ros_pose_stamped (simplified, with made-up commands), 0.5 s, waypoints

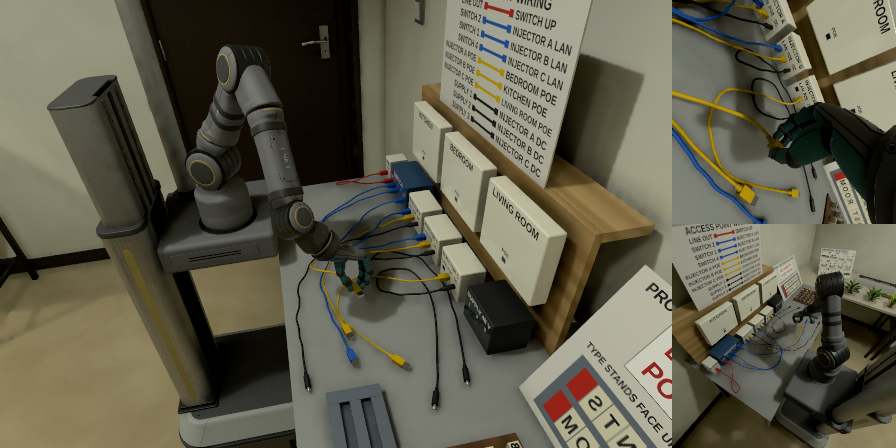R 336 -293 830, 6 -22 -97, 97 25 0, 9, tips 13 28 104, 20 50 105, 6 50 105. Base. Camera 231 -940 1455, 9 81 -58, 98 -16 -7
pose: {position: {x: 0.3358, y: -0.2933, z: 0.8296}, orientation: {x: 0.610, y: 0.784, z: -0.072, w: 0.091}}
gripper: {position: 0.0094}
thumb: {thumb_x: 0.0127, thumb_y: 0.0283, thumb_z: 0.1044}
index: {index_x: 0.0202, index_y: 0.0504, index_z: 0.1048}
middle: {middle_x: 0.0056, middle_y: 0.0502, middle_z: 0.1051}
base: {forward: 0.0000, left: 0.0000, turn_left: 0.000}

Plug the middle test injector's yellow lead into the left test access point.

pose: {position: {x: 0.3602, y: -0.1859, z: 0.8493}, orientation: {x: 0.529, y: 0.841, z: -0.061, w: 0.095}}
gripper: {position: 0.0000}
thumb: {thumb_x: 0.0146, thumb_y: 0.0450, thumb_z: 0.0984}
index: {index_x: 0.0189, index_y: 0.0432, index_z: 0.1022}
middle: {middle_x: 0.0044, middle_y: 0.0417, middle_z: 0.1013}
base: {forward: 0.0001, left: 0.0000, turn_left: 0.000}
